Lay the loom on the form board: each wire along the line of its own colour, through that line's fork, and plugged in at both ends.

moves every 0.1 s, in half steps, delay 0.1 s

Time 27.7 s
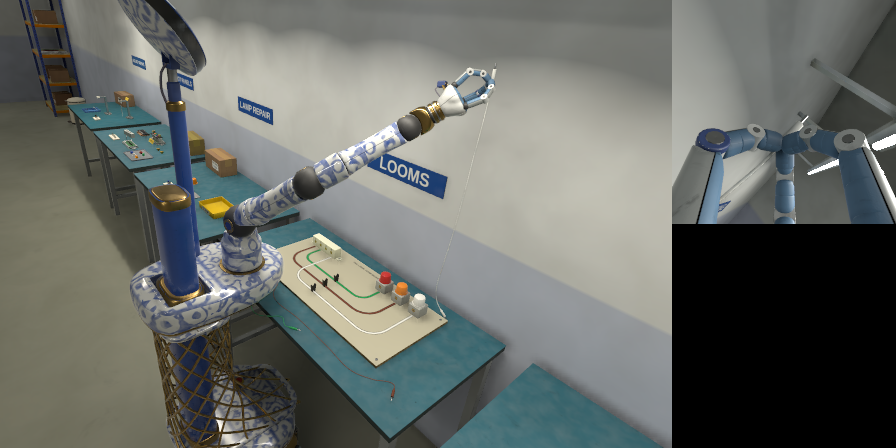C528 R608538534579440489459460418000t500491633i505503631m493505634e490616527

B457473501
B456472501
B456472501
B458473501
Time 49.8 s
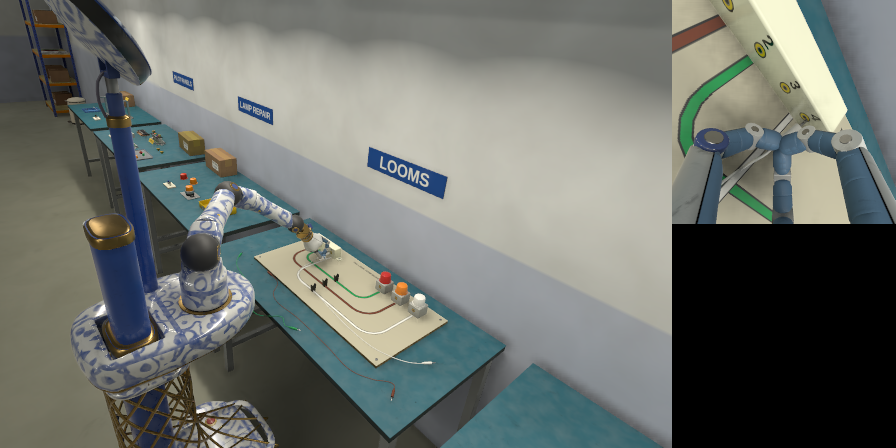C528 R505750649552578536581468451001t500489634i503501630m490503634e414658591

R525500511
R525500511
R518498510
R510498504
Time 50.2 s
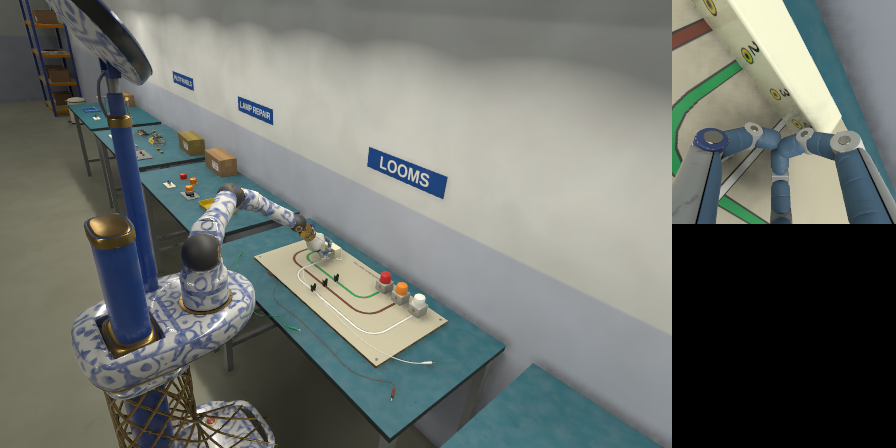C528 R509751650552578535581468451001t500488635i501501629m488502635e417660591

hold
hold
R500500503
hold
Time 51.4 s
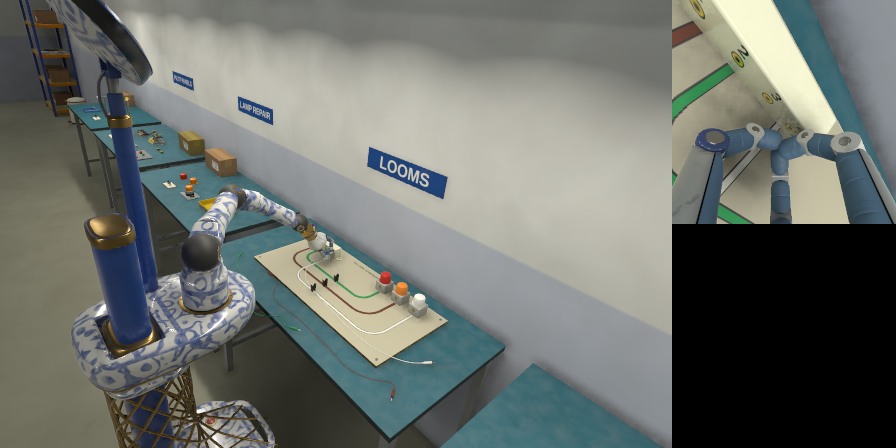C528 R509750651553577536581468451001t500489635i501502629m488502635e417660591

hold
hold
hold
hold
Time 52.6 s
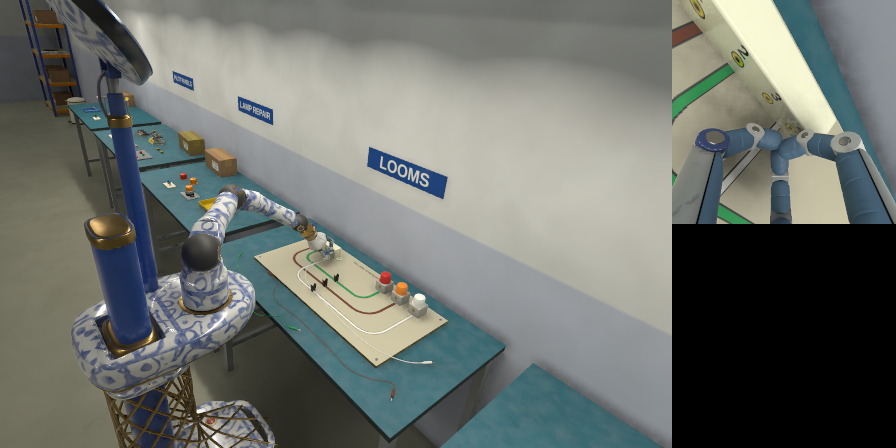C528 R509750651553577536581468451001t500489635i501502629m488502635e417660591

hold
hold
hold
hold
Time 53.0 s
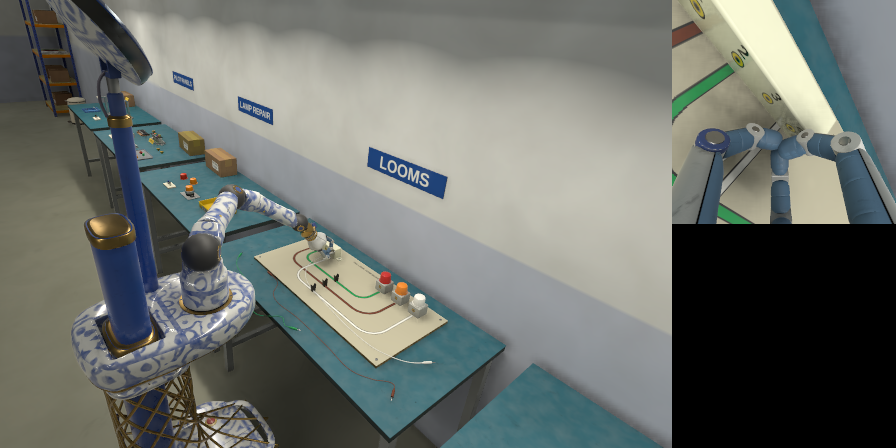C528 R509750651553577536581468451001t500489635i501502629m488502635e417660591

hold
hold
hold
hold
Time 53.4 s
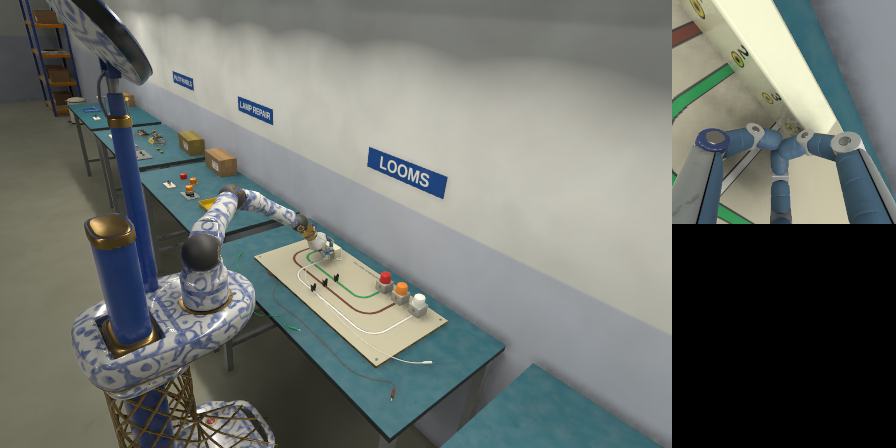C528 R509750651553577536581468451001t500489635i501502629m488502635e417660591

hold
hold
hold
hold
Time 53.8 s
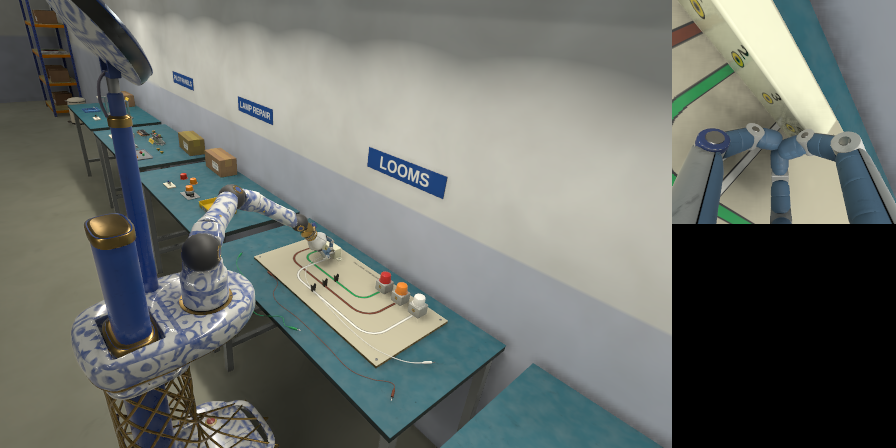C528 R509750651553577536581468451001t500489635i501502629m488502635e417660591

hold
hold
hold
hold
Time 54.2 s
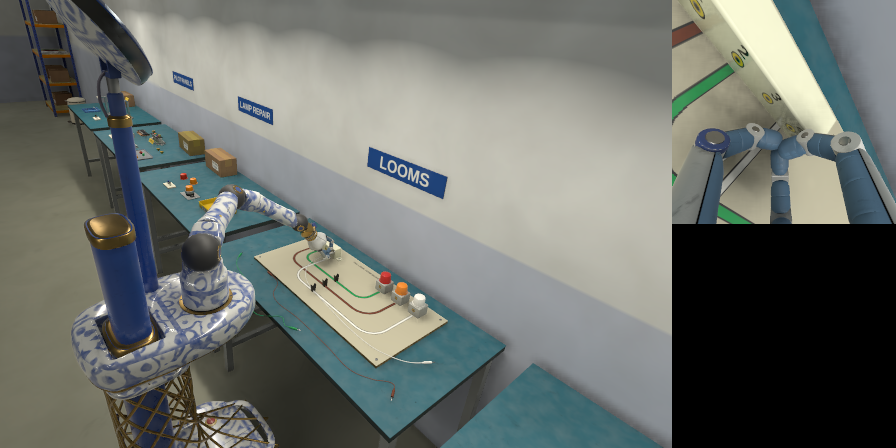C528 R509750651553577536581468451001t500489635i501502629m488502635e417660591

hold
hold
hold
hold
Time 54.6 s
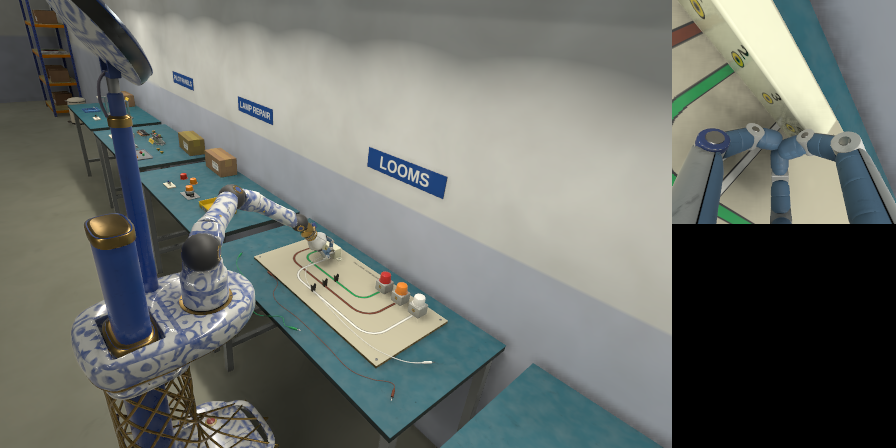C528 R509750651553577536581468451001t500489635i501502629m488502635e417660591

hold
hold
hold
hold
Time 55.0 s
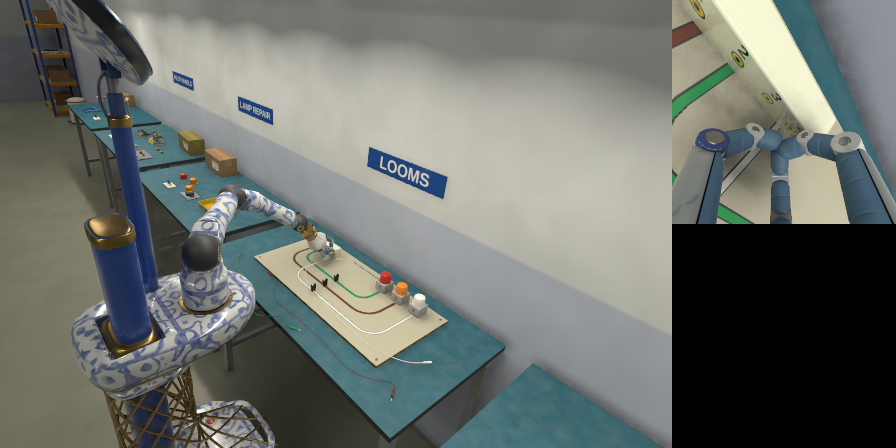C528 R509750651553577536581468451001t500489635i501502629m488502635e417660591

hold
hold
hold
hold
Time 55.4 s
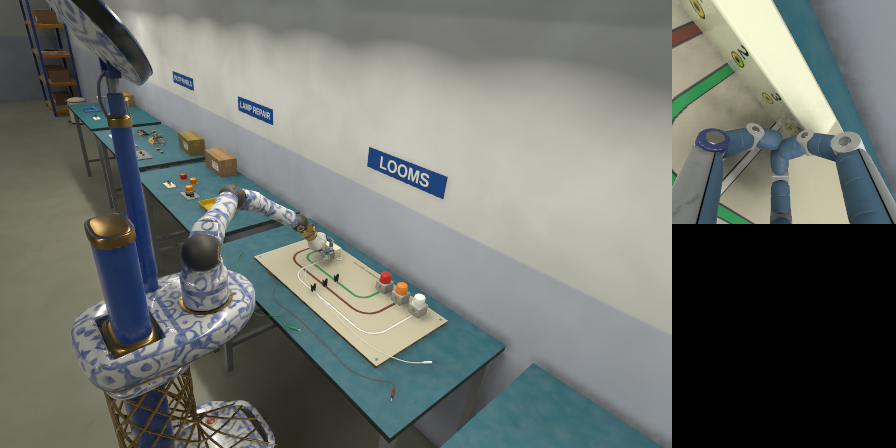C528 R509750651553577536581468451001t500489635i501502629m488502635e417660591

R494500497
R486502491
R475504486499498501500
R468506484499496501500t500509493i497497498m515496490
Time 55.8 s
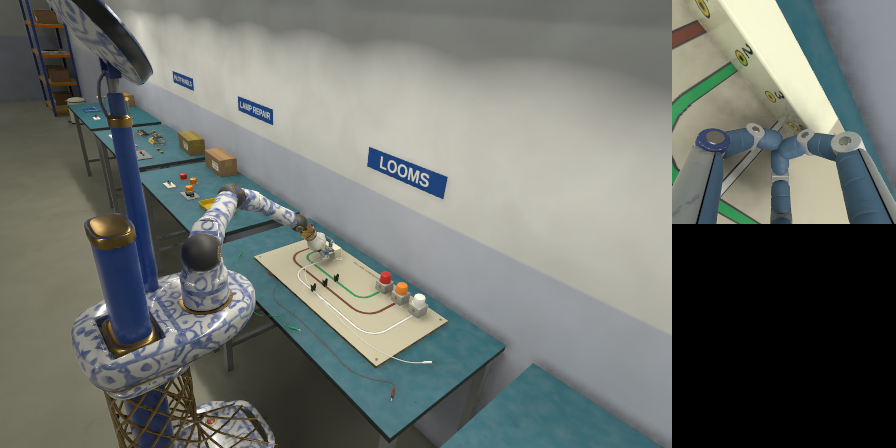C528 R508751650552577536581468451001t500489635i502502629m489503635e415658591

R462508493499492501500t500508494i497497498m513496491
R462512498499490501500t500508494m513496491e487486498
R467514504500490503500
R475512505500492503500i496496497
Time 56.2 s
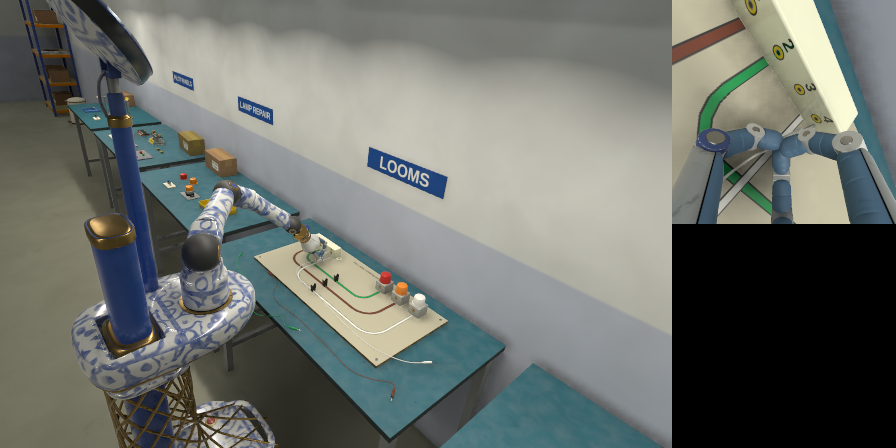C528 R501752648550578538583468455000t500490635i503503630m490503635e413656591

R480510506499494501500
R487506504499496501500t500506495i497497498m510497493
R494504503t500502498i499499499m504499498
Rt500499500i501500500m499500500
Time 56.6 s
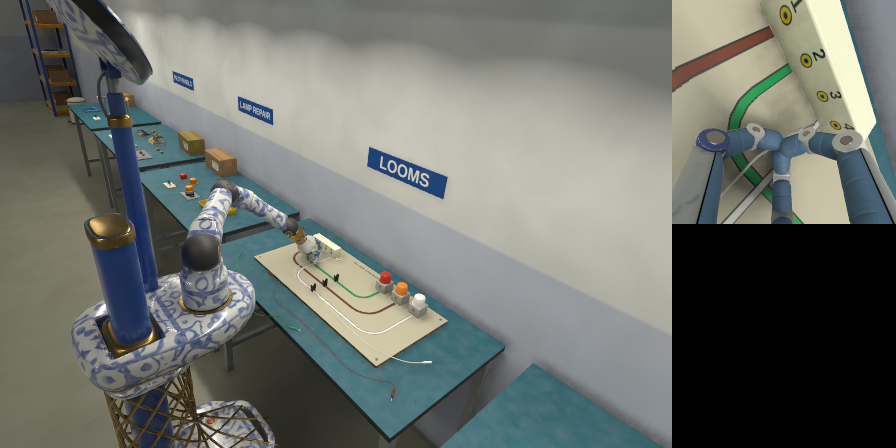C528 R496755650547579540586469459000t500490635i503503630m490503635e411656591

Rt500498499i503502500m498502499
Rt500497499i503502500m497502499
Rt500497500i504502501m497502500
Rt500494499i508504501m495504499
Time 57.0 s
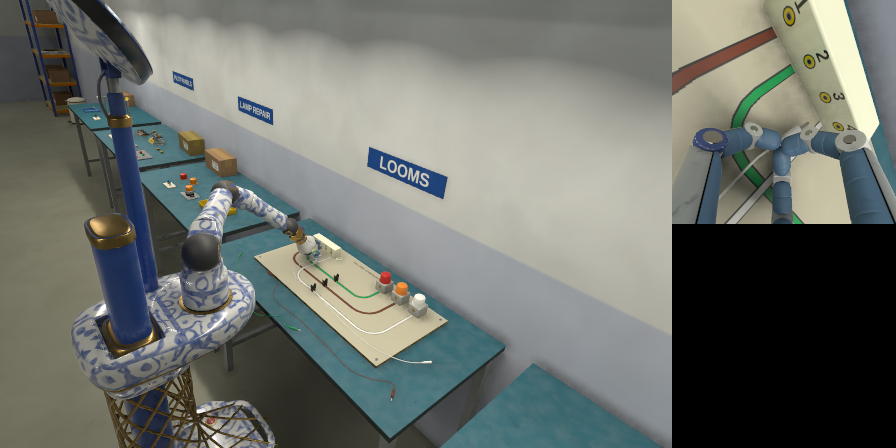C528 R496755650547579540586469459006t500487634i506504630m488504634e411656591

Rt500495499i509504502m496504499
hold
Rm499502499
Rt500499500i503502501
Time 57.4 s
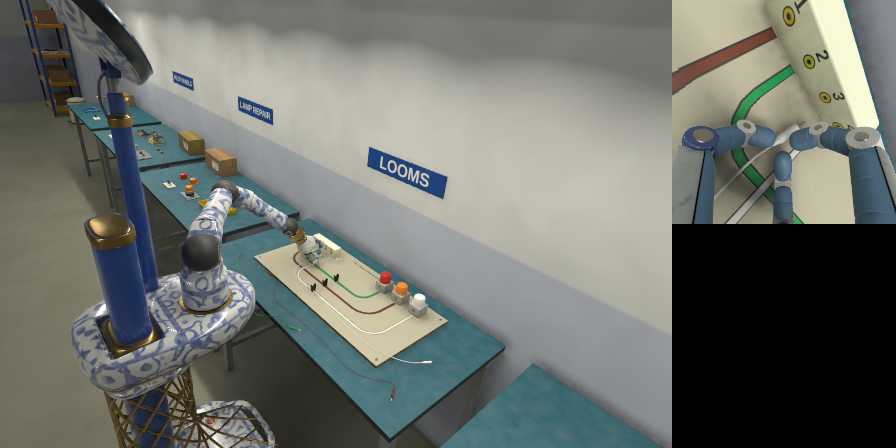C528 R496755650547579540586469459019t500482633i514508632m484508633e411656591

R499498499
R499496499m499501500
R500486500
R499478499499502501500
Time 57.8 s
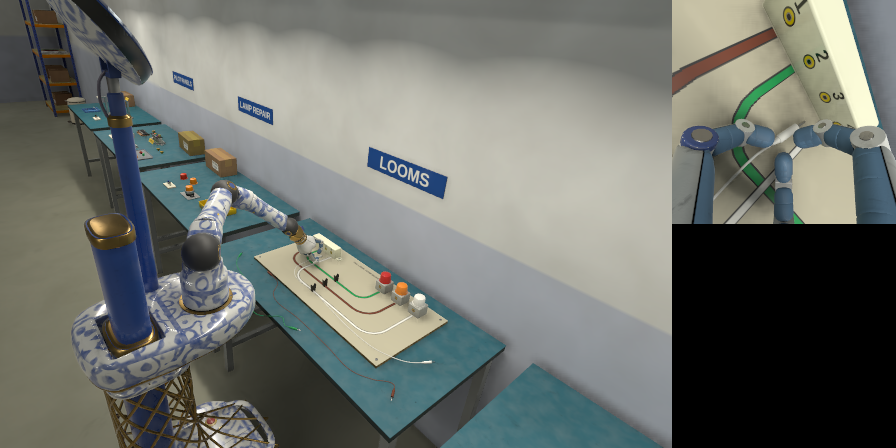C528 R496754650547579540586469459022t500481633i516510633m483509633e411655591

R490482499497512503500
R484492501497524506500
R480496503497530506500
R479496501496532507500
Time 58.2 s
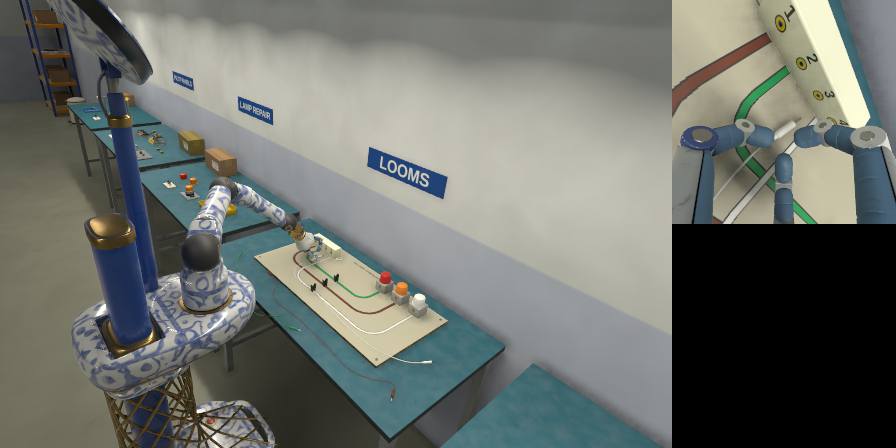C528 R495751650548581535583471453022t500481633i516510633m483510633e409654590

R477494500496534507500e463540500
R480496500497532506500e483522500
R489496500497522503500e493508499
Re500504500
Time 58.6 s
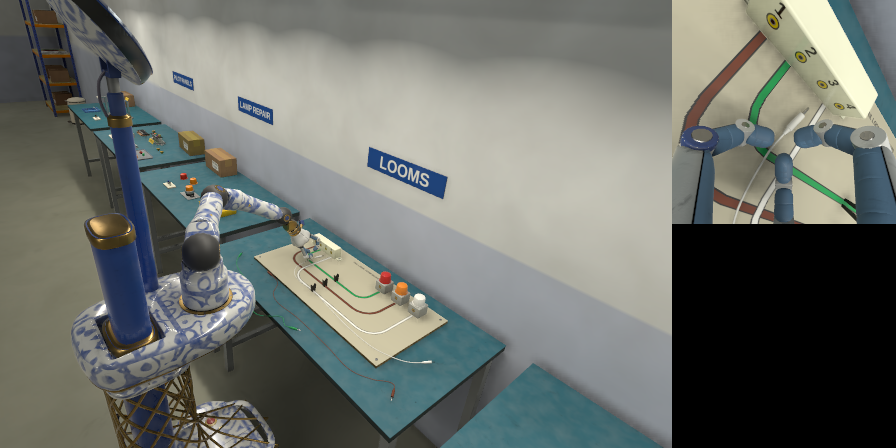C528 R490751649551584521572473436022t500481633i516510633m483510633e401662591

hold
hold
R517506503503490500500
R531514506503482500500
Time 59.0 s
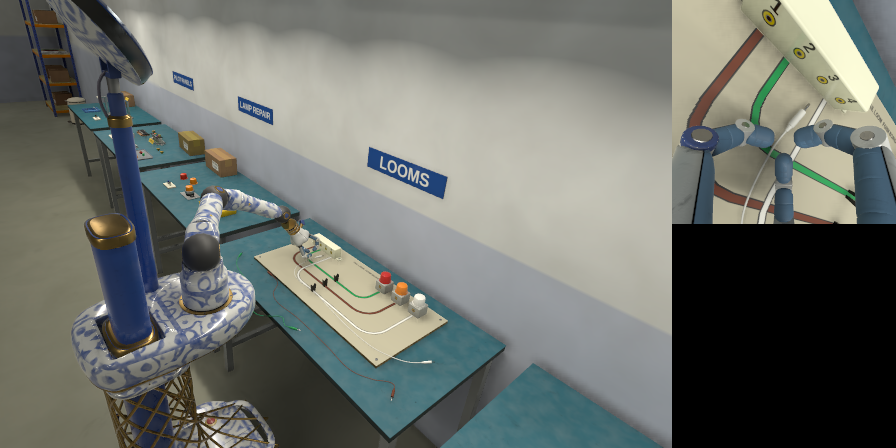C528 R490751649551584519570472434022t500481633i516510633m483510633e403661591

R537518506501480501500
R530516507500482500500
R517514503
R506514500t500503500i498498500m503499500
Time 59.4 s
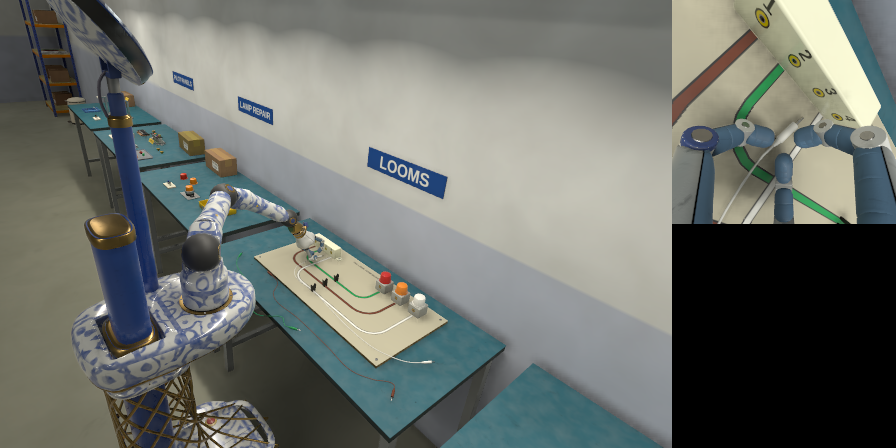C528 R496754651548584525577473443022t500481633i516510633m483510633e411660591

R500510500t500506500i496497500m505497500
R500506500i496497500
R500504500t500505500i495498500m505497500
R500504500t500504500i495498500m505497500
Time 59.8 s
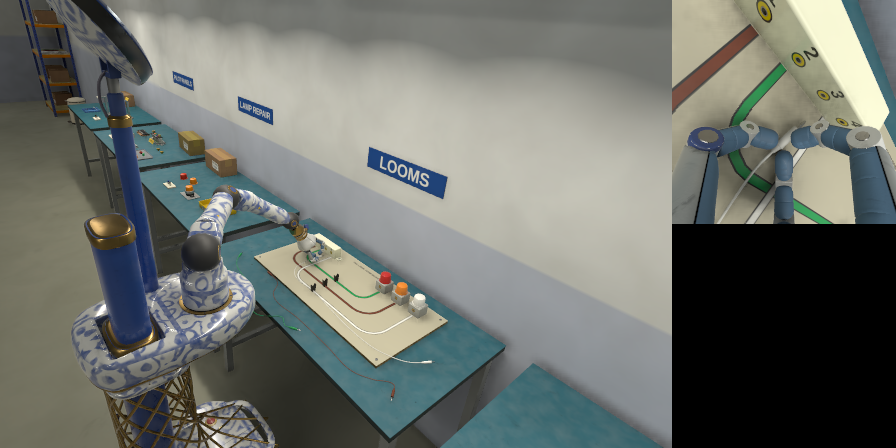C528 R497756651548584526578473444013t500486633i513507633m487507633e412661591

R500504500t500505500i495498500m505497500
Rt500505500i496497500m505497500
Rt500500499i496497499m500499499
Rt500503497i497498497m504496496
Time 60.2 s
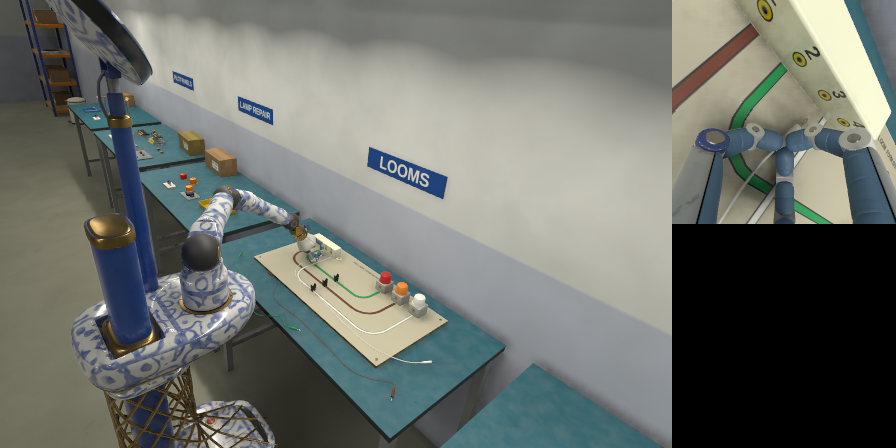C528 R497756651548584526578473444004t500490634i508505633m491506634e412661591

Rt500504496i496498496m506496494
Ri497499498
Rt500505497m506495495
R500496500
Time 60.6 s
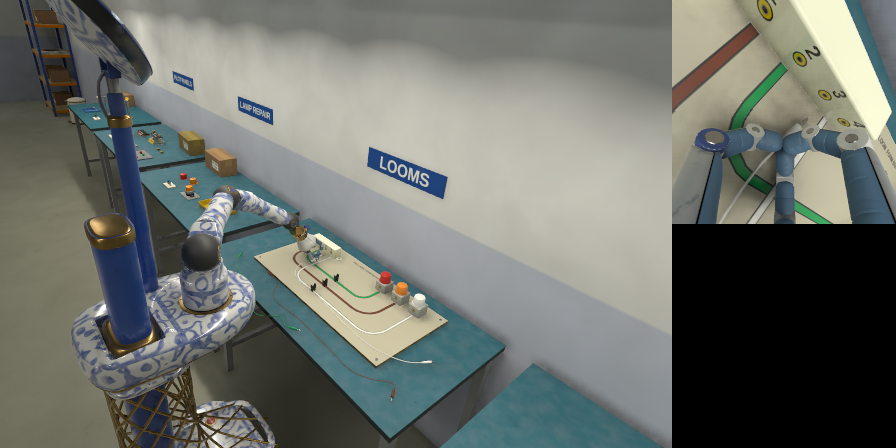C528 R497756651548584526578473443003t500490633i507504630m492506633e412661591

R500488500t500506496i497499499m507494494
R501474499i497498498m508493493
R501466499i496498498
R500474500i497498499
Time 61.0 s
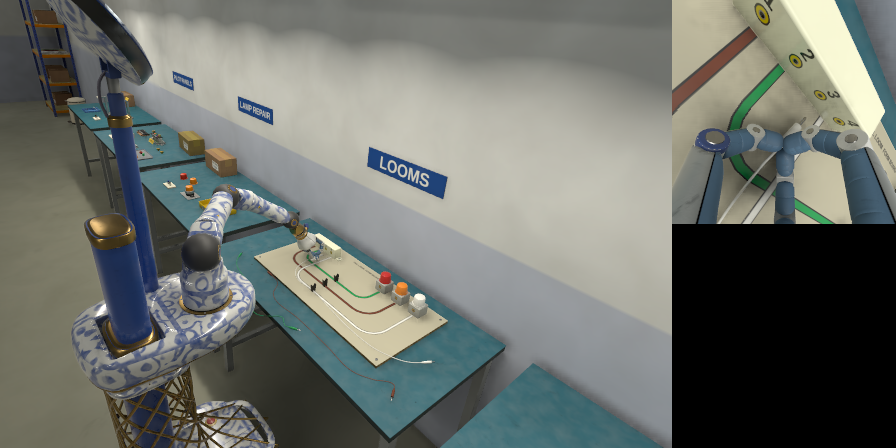C528 R497753651548584526578473443002t500491633i506504630m492506633e411658591

hold
Rt500506495m508492493
hold
hold
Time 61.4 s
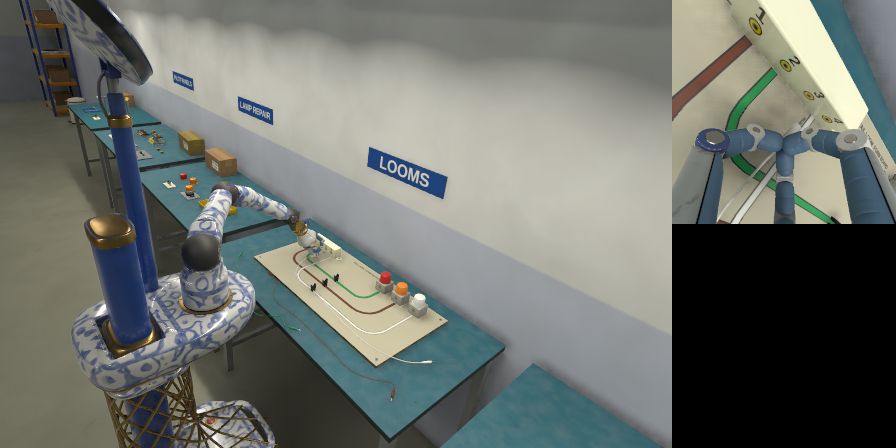C528 R497751651548584526578473443002t500490633i506504631m492506633e411657591

Re494506500
Re490514501
R499500499500498500500t500506496i495497497m508495494e487516501
R501496496501494499500e492502500
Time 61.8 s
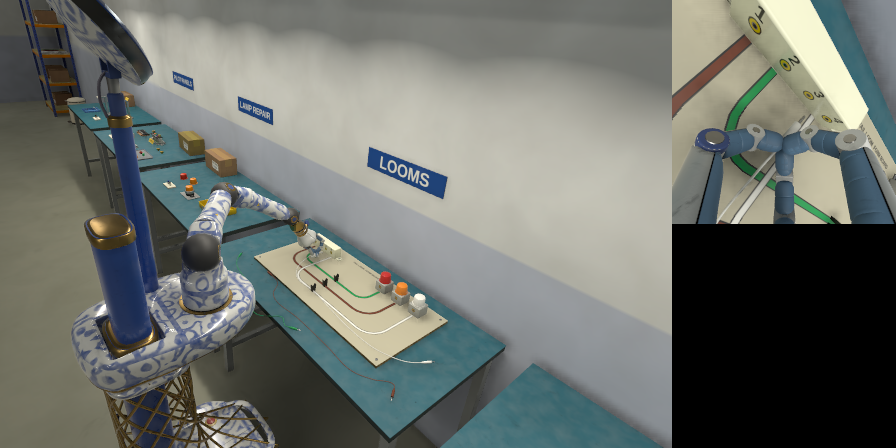C528 R497751651548584526578473444001t500491633i506503631m492505633e409659591

R506494489504490496500
R509492483506484494500
R509494477506480492500e535436490
R509498477506480492500t500507495i495497496m509494493e533450490
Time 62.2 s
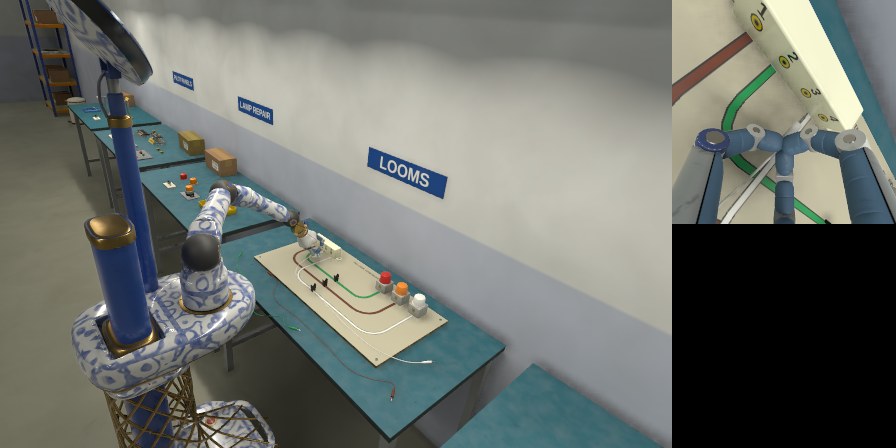C528 R498750649548581533582472450001t500491633i505503631m492505633e413651590

R510500476503482492500t500507496i495497497m508495494e520474494
R509500480501488496500e500498500
R507500487501492496500e486512503
hold
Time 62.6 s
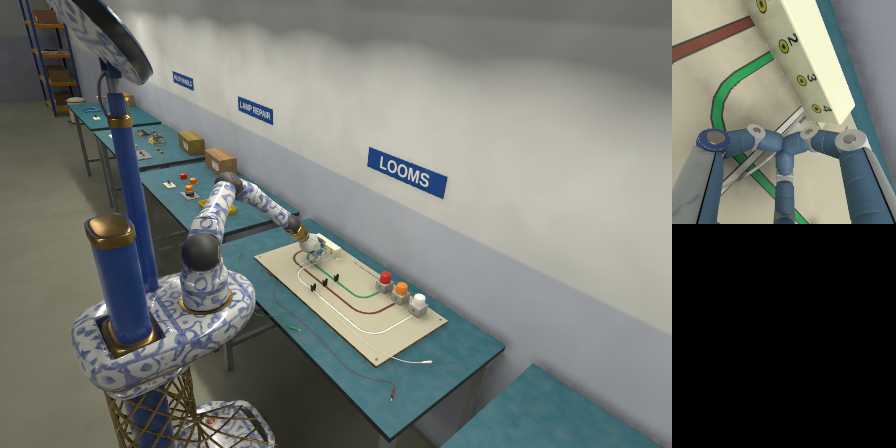C528 R500749644548578540585469458001t500491633i505503631m492506633e414649590

hold
hold
R504500504501502499500
R508500509503502497500
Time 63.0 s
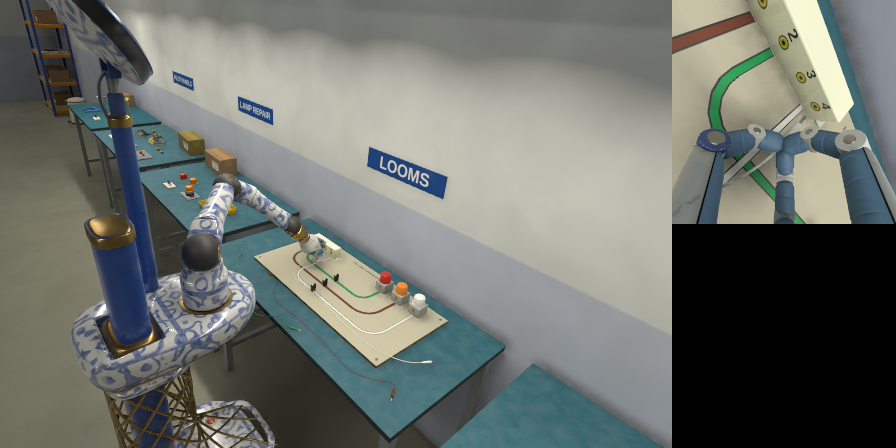C528 R500749645549577541585468458001t500491633i505503631m492506633e413650590

R513502510503502497500
R513502510503502497500
R511500509503502497500
R508500509
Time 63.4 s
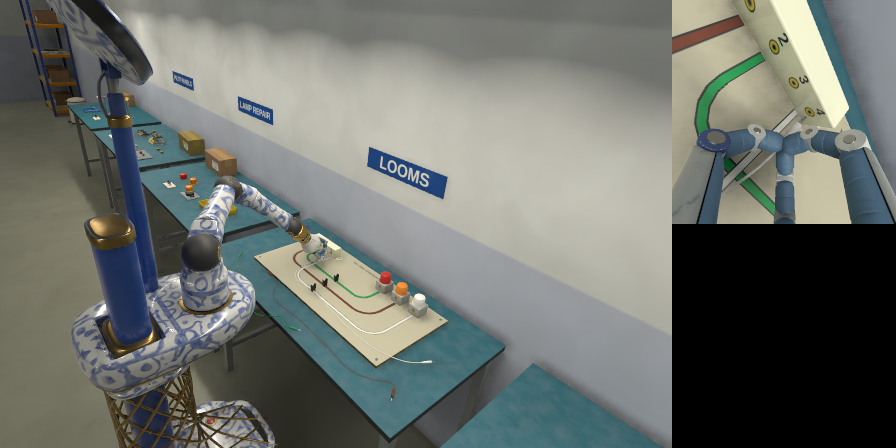C528 R503750646551576541584468456001t500491633i505503631m492506633e414652590

R508502506
R507504501
R506506500
R506504500
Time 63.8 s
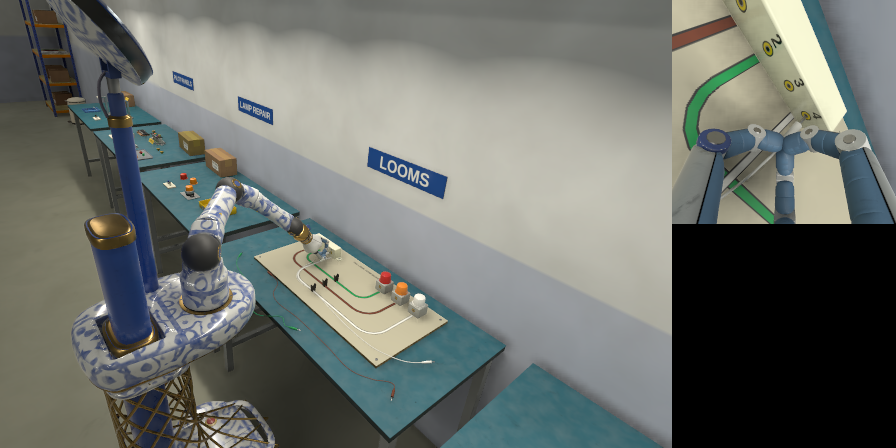C528 R504750647551575541584467456001t500491633i505503631m492506633e416653590

R506504500
R506504500
R507502504
R507498507
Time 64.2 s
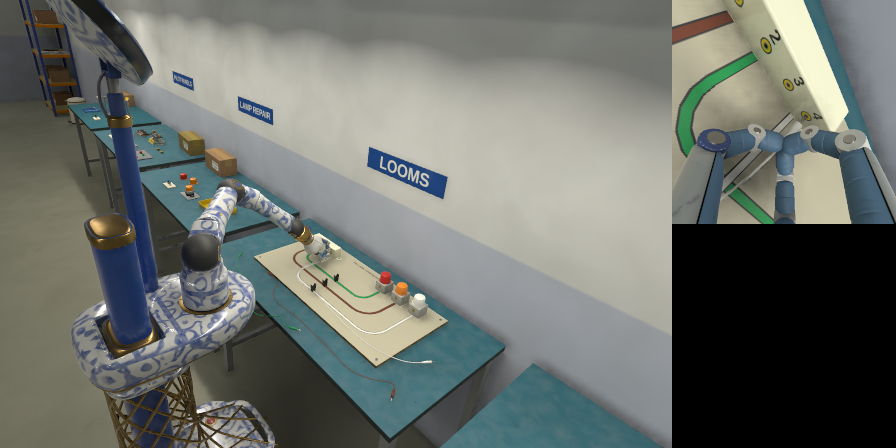C528 R505751647551575542584467456001t500491633i505503631m492506633e416654591

R506496509
R508496511t500508495i494496496m510493492
R510496513t500508494i493496495m511493491
R513498510t500509493i492495494m512492490
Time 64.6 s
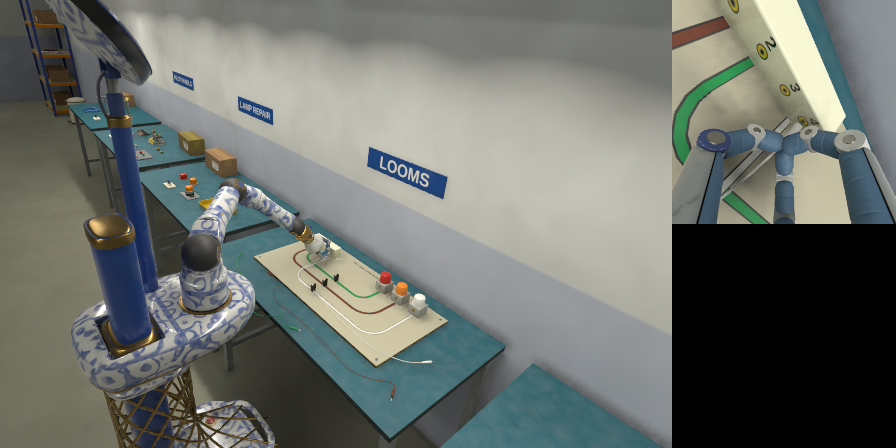C528 R506751649551575541584467456001t500491633i505503631m491505633e419653590

R514498511
R515500513
R518500513e513506499
R520500514e514510500
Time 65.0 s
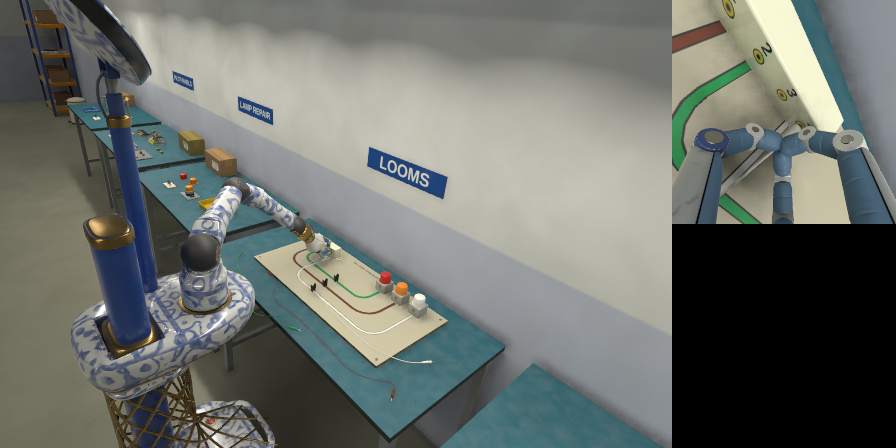C528 R507751650551576541584468456001t500490633i504502630m490504633e421653590

Re514508500
hold
R514500509
hold
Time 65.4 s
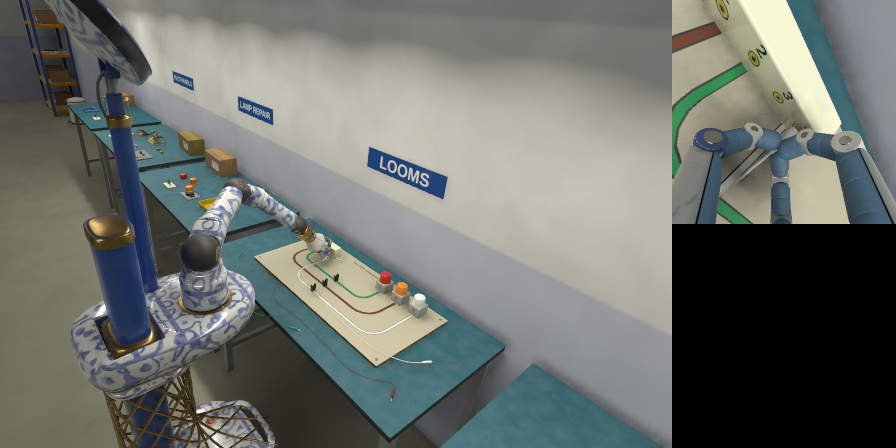C528 R508751651551576541584468456001t500489634i501501628m487503633e422653590

Rt500514491i494496496m518494489
R517502511t500517488i490494491m523491483
R521504513t500518487i489493490m524491482e513516502
Re507516501
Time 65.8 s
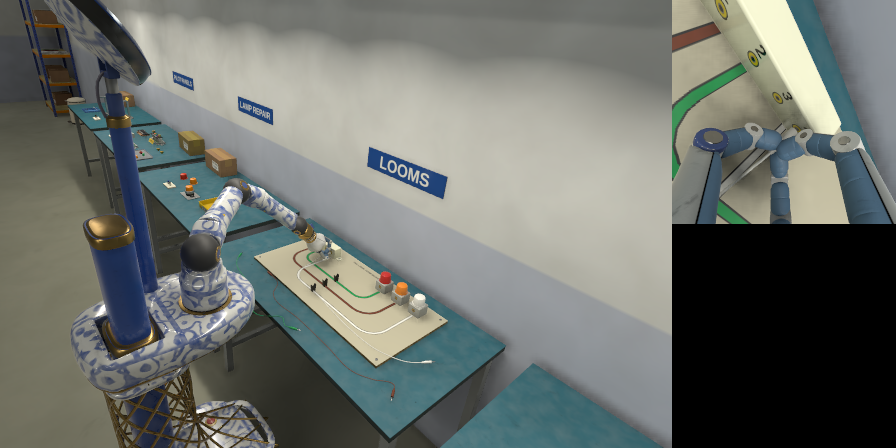C528 R508751651551576541584468456001t500489634i500501627m487502632e423653590

hold
hold
hold
R523500514
R525500514e510518501
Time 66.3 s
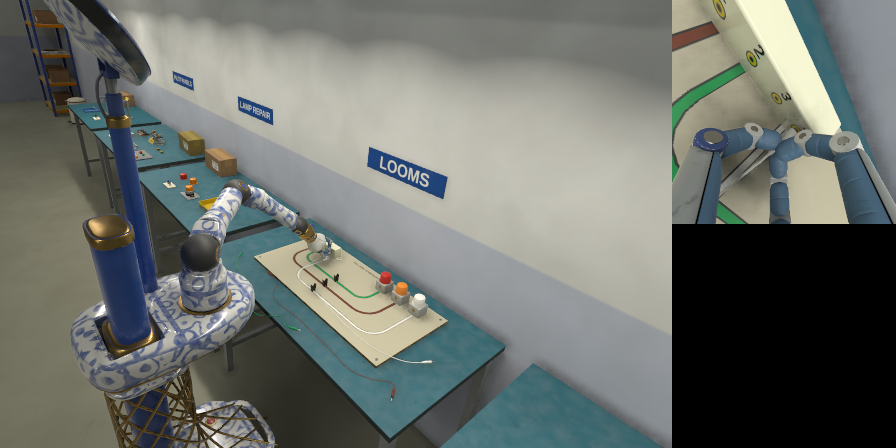C528 R508751651550576541584468457001t500489634i500500626m486501632e423655590

R525500514
hold
hold
R507502504t500514491i494496495m519493489
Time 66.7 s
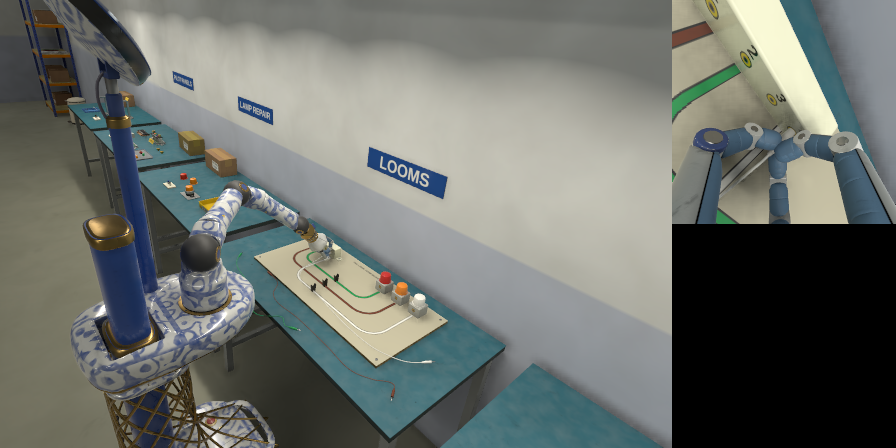C528 R509751651550576541584468457002t500489634i499500626m486501632e422656590

R497502497t500505497i498499498m508498497
R494502494t500499500i500500499m500499500
R496502493t500500499
R494494494t500499500i500500499m499499500
